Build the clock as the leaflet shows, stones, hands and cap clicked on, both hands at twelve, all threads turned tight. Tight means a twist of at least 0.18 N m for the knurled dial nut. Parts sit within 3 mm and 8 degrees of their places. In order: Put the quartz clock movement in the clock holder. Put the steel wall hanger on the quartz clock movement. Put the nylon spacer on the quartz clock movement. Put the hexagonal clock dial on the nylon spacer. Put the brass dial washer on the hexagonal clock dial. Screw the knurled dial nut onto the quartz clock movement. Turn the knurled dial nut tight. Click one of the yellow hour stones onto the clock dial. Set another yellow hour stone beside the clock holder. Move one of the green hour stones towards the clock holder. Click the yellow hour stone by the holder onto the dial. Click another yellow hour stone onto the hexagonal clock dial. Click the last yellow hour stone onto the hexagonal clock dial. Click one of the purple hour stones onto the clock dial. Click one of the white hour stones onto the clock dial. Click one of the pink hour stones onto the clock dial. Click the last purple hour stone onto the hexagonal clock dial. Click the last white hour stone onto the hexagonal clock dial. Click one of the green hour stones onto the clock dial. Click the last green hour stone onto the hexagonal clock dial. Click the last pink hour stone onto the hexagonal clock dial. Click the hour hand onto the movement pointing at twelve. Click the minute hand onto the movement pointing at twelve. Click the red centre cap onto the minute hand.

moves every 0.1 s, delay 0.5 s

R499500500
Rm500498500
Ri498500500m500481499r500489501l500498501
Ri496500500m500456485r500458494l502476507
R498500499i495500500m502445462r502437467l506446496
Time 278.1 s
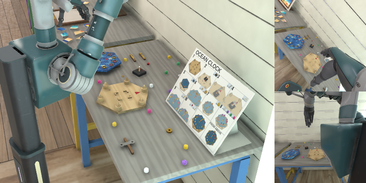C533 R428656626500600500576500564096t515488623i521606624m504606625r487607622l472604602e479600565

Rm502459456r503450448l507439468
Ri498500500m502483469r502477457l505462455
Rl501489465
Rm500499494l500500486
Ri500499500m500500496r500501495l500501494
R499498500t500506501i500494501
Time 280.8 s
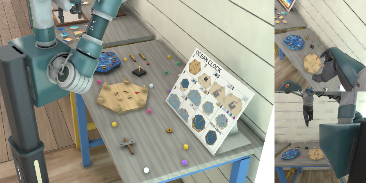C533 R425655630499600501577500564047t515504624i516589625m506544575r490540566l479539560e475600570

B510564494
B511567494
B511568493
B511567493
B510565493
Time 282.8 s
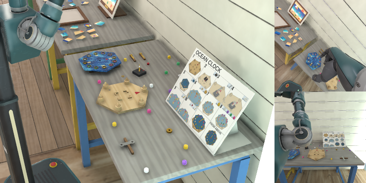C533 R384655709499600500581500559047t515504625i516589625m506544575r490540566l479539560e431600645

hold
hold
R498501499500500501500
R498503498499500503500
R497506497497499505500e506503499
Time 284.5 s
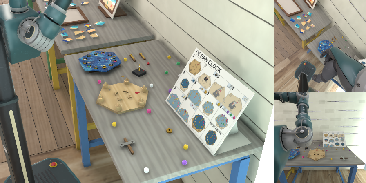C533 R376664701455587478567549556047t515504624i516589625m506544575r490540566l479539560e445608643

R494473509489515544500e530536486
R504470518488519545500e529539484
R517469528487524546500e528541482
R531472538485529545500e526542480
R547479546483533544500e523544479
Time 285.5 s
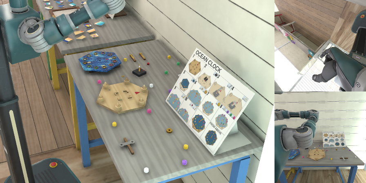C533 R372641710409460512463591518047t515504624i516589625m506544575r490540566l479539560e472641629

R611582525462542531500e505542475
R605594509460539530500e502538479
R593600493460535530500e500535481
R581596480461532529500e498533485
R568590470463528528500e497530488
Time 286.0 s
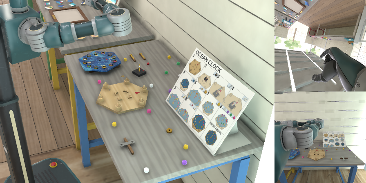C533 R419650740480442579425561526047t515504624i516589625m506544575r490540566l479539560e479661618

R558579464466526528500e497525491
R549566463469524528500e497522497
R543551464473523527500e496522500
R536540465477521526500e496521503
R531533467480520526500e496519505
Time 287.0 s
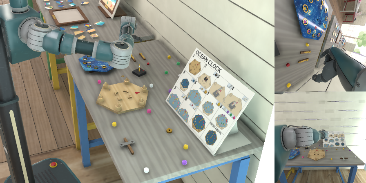C533 R495732719552575542420525554047t515504624i516589625m506544575r490540566l479539560e477689608

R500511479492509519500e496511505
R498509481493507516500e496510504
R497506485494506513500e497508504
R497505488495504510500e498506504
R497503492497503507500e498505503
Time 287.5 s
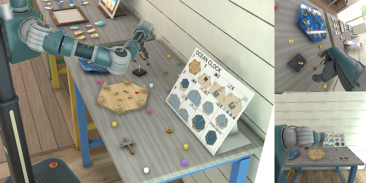C533 R501741704523597511428509569047t515504624i516589625m506544575r490540566l479539560e475697611

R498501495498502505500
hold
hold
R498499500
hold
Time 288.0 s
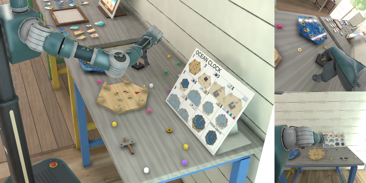C533 R500745696503600501433501574047t515504624i516589625m506544575r490540566l479539560e473701612

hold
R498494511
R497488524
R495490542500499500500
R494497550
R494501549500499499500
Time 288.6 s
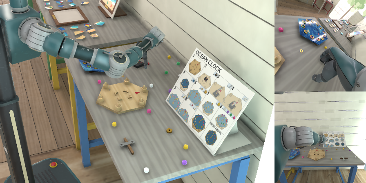C533 R499745695500600500434500575047t515504624i516589625m506544575r490540566l479539560e473701612

R495500538500499499500
R497499521
hold
hold
R498500499
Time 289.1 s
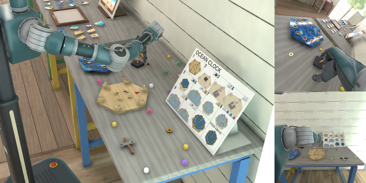C533 R498742712499600500433499575047t515504624i516589625m506544575r490540566l479539560e472698632

hold
hold
hold
hold
R498510501
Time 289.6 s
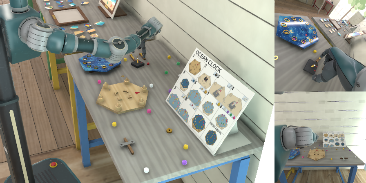C533 R498742720500600500433500574047t515504624i516589625m506544575r490540566l479539560e471697637

R497521501
R497529501
R498528501
R498523500
R498516500
R498507499
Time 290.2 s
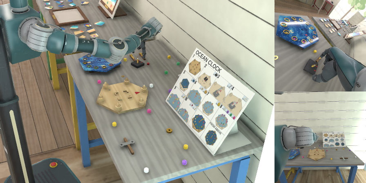C533 R497745720500600500433500574047t515504624i516589625m506544575r490540566l479539560e470698638

hold
R498499500
hold
hold
hold
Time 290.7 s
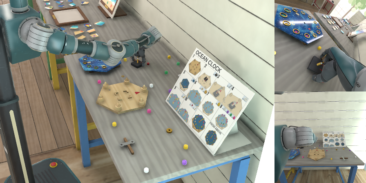C533 R497757721500600500433500574047t515504624i516589625m506544575r490540566l479539560e467702640

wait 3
Rt500504500i500494500
hold
Rt500504500
Rt499504500i499495500
Ri499495500
Rt500504500i500495500
R498498500t500504500i500495500
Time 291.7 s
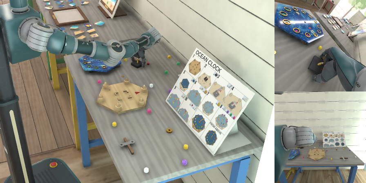C533 R497757721500600500433500574044t515506625i516586625m506544575r490540566l479539560e467702640

Rt501500500i500499500
Rt501506500i501493500m500500499r500500499l500500499
Rt501513499i502487498m500500497r500500497l500500497
Rt500518498i501483497l501500497
R498498499i501484497m500500497r500500497
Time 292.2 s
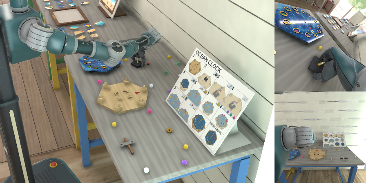C533 R497757721500600500433500574036t515510624i515579625m506544575r490540566l479539560e467702640

R498489499t500519498i501483497m500500497r500500497l501501497
R498480496t501519498m500500497e506492493
R495476482500502500500m500500497r500500497l500500498e511496470
R490479464500504500500m500500497r500500497l500500498
R487483450500506500500
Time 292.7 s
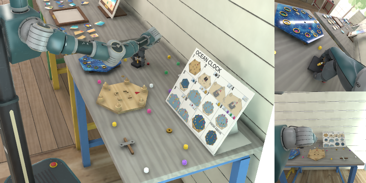C533 R497756721500600500433500574034t515511624i515577625m506544571r490540563l479539557e468702640

R487485447500507500500m500500497r500501497l500501498
R487488447500507500500
R487488448500507501500m500500497l500501498
R486488447500507501500
R486487447500507501500m500501498r500501499l500501499
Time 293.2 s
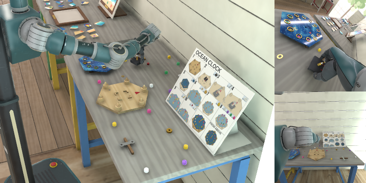C533 R494747708500600500436500577034t515511625i515577625m506544567r490540559l479540553e472702621

R487487446500506500500
R487487447500506500500e485480444
R487487447499507501500r499502499e482475445
R487487447500507501500e478471446
R487488447500507500500e475465448
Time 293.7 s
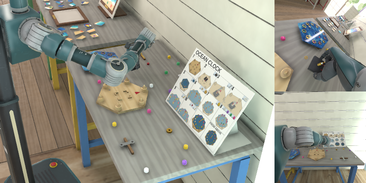C533 R488741681500600500446500584034t515511625i515577625m506544563r490541557l478541551e470701589

R487489448500506500500
R488500451499506500500
R490513458500505500500
R493529474
R496537490
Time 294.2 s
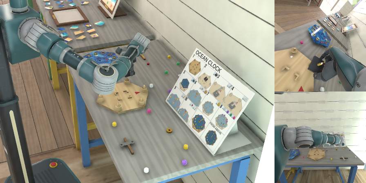C533 R482735654500600500457500590035t515511625i515577625m506545562r490543556l478542551e460688561

R498535499499500501500
R499524500
R499511500
hold
hold
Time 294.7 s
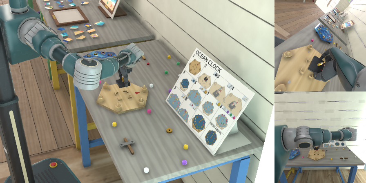C533 R478741638500600501463499593035t515511625i515577625m506545562r490543556l478542551e451675548

hold
hold
hold
hold
R498500502497500498500
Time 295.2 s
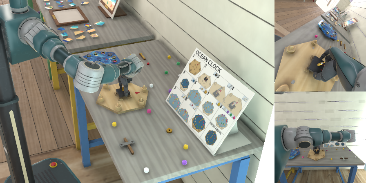C533 R479750638499600500463500593035t515511625i515577625m506545562r490543556l478542551e452678549

R499501503495500497500
R499503503495500498500
R499505502
R497504501
R496502501
R497501501
R498503501501500500500
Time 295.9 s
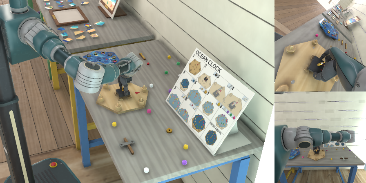C533 R479751638502600495463505593035t515511625i515577625m506545562r490543556l478542551e452680550

R500504500502500503500
R501503499503500506500
R501502499502500505500
R500502500
hold
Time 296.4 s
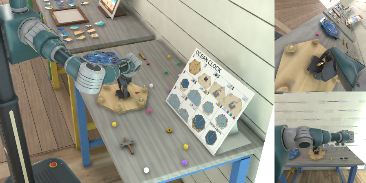C533 R478753639502600495463506593035t515511625i515577625m506545562r490543556l478542551e453681551

hold
R499500500
hold
hold
Ri502483497
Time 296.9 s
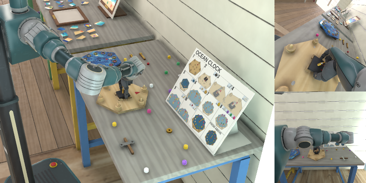C533 R479754638496600497463501593035t515511625i515577625m506545562r490543556l478542551e453682552

Rt501515499i502489500m500500501
Rt500502502i500501502m500499504r500499502l500500501
Rt500490501i500516501m500498507r501497503
Rt500478498i500527497m500499509r501497506l501498505
Rm500499507r500499505l501498506
Rt500486497m500500505r500500504l500499503
R498499500t500494499i500504499r500500502l500500502
Rr500500502l500500502
Rr500500502
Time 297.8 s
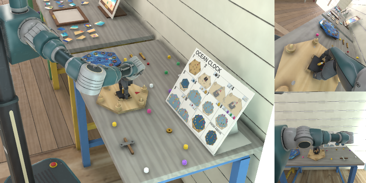C533 R479754638496600497463501593051t515502626i515593627m506543569r490540559l478541553e453682552

Rr500500502
Rr500500502l501500501
hold
hold
Rl500499501
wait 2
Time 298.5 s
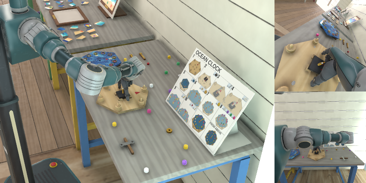C533 R479754638496600497463501593072t515488623i515606624m506543574r490540566l479539560e453682552

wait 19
R499485501t500508502i500490502
R499470499t500514502i500485502
R500457491t500515500i500484497
R499457480t500511496i500488491
R501471465t500508491i500489484
R502489452501500500500t501511483i501489486
R503502445t501509486i502490492
R503506443500500499500t501511491i502490498
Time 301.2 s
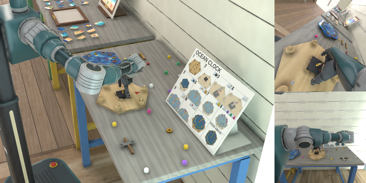C533 R479747638496600497463501593055t515498625i515593625m506543574r490540566l479539560e452677550

R502507444t501511497i501495500
R502507444500499499500t500505499i500498499
R502507445t500507497i501491496m500500498r500500498l500501498
R502507444t500499500i500498500m500501500r499500500l500501500
R502507444499500499500t501500500
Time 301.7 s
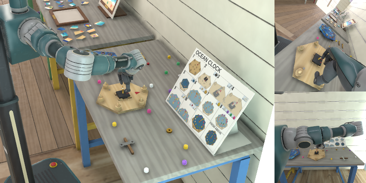C533 R480738617497600499463500593028t516515608i517574608m506543574r490540566l479539560e442657542

R502507444t500502500i500499500m500500501
R501506445500499499500t500502500i500501500l500499500
R502506445r501500500
R502507445
R502507447l501500500
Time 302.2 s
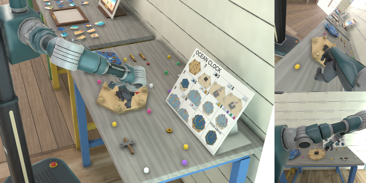C533 R483742589498600499462500593016t517524606i518566607m506544573r490540565l478540559e434649540

R501506455499500499500
R501504465
R500502481
hold
R499500501
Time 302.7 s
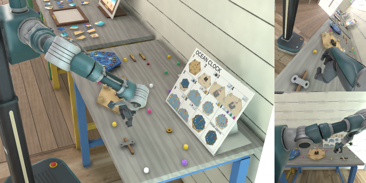C533 R485746561499600500462499592015t517526606i517568607m506543574r490540566l478539559e433650539

hold
hold
hold
hold
hold
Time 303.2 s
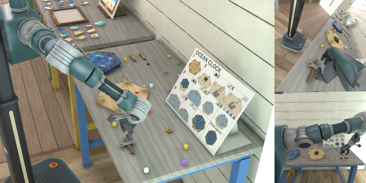C533 R486748549500600500462500593015t517526606i517568607m506543574r490540566l479539559e434651538

hold
R500500501
hold
hold
R499499501
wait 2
R500511502
R502523503
